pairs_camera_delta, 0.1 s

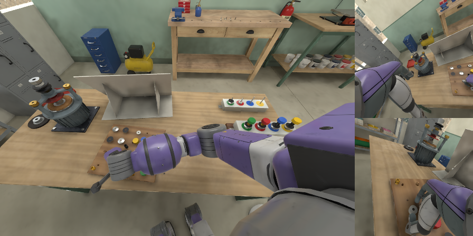R -267 214 523, -12 68 72, -68 -59 44, 17, tips 17 24 107, 17 69 108, 6 43 75, -10 40 66. L -456 76 114, 0 60 80, 41 73 -55, 96, tips 15 12 123, 21 -106 124, 4 -106 125, -12 -107 122. Base. Head -24 53. Camera 566, 0 -60 -80

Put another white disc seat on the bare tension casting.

R: position x=+0 y=+4 z=+4 grip=+1 thumb thumb_x=+0 thumb_y=+0 thumb_z=+0 index index_x=+0 index_y=+0 index_z=+0 middle middle_x=+0 middle_y=+0 middle_z=+0 ring ring_x=+0 ring_y=+0 ring_z=+0 | base forward=+0 left=+0 turn_left=+0.0 | head pan=-0.1 tilt=+0.0
